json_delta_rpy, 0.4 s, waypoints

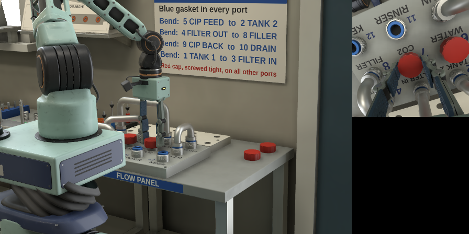R 440 70 65, -1 0 -100, 10 99 0, 46. Base. Camera -889 -911 527, 81 54 -24, 55 -83 -2

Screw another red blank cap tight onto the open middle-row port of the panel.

{"arm": {"position": {"x": -0.5, "y": 0.2, "z": -0.6}, "rotation": {"roll": -0.1, "pitch": 0.1, "yaw": -0.1}, "grip": 0.40}, "base": {"forward": -0.3, "left": 0.0, "turn_left": 0.0}}
